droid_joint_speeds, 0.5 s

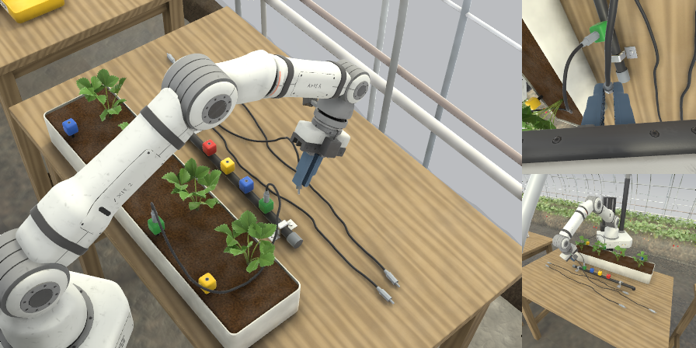R joints 39 55 66 -7 92 -78, 484 -373 129, -50 25 -83, 51 -69 -52, 10. Torso joints 511. Base. Camera -438 -504 1252, 62 15 -77, 24 -97 1

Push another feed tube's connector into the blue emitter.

[0.06, -0.18, 0.23, 0.49, -0.20, -0.47, 1.00, 0.000, 0.000, 0.000, 0.000]
